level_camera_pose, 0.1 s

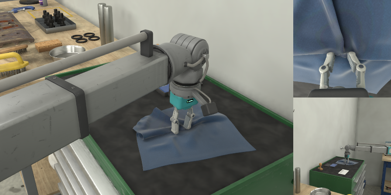R 82 436 630, -2 100 1, 85 1 52, 28. Camera 448, 0 49 87, 100 1 0
R521609408498600501585501552028

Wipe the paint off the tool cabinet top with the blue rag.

R521609408498600500585502552068
